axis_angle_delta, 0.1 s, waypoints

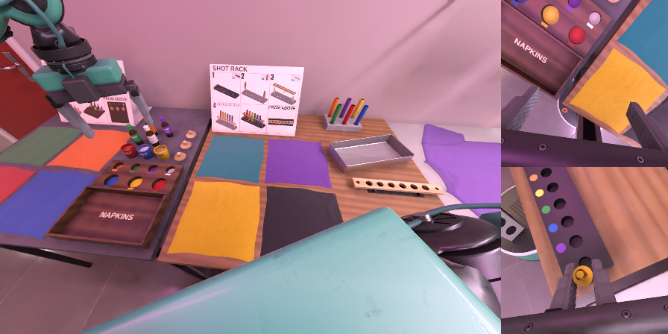R -26 -672 893, 39 46 -80, 76 -65 0, 19. L 514 138 1142, 0 0 -100, 0 -100 0, 110. Base. Camera 124 -29 1369, 60 -22 -77, -35 -94 0

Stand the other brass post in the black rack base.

right position: 1.0 1.3 -0.3; rotation: 0.07 -0.19 -0.98 0.8; gripper: 0.0
left position: -0.1 0.0 0.0; rotation: -0.85 -0.53 0.03 0.1
base: 0.0 0.0 0.0
